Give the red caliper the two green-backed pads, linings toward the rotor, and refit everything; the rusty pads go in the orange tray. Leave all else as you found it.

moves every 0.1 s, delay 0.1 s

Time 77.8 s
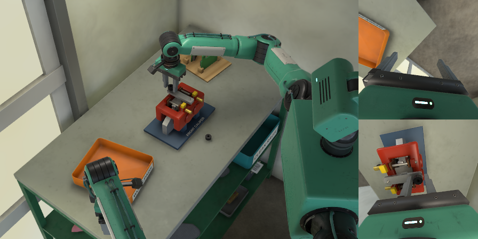C549 R494815569500600501430500571033e583780584 L451807424500600500495500400110e497764344

R501499498500533500500
hold
hold
R502499499501500500467
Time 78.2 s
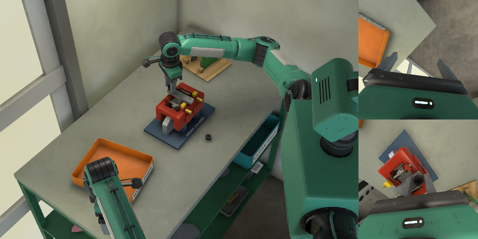C549 R494815569501600501454500589033e583782584 L451807424500600500495500400110e497764344

hold
hold
hold
R501499499500496500500
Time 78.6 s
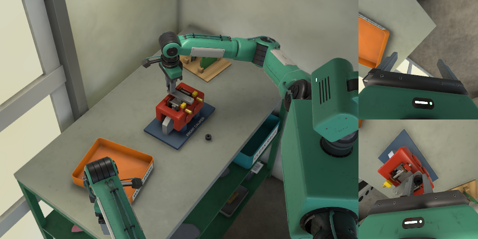C549 R494815569501600501454499589024e583782584 L451807424500600500495500400110e497764344

R501499499500476500500
R501498499500456500500
R501498499500447500500
R501498499500445500500
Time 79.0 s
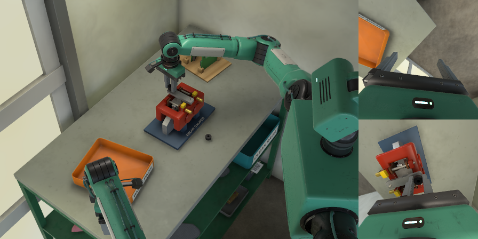C549 R494815569500600501420500560024e583780584 L451807424500600500495500400110e497764344

R501498499500445500500
R501498499500445500500
R500498499500445500500
R500498500501444500500
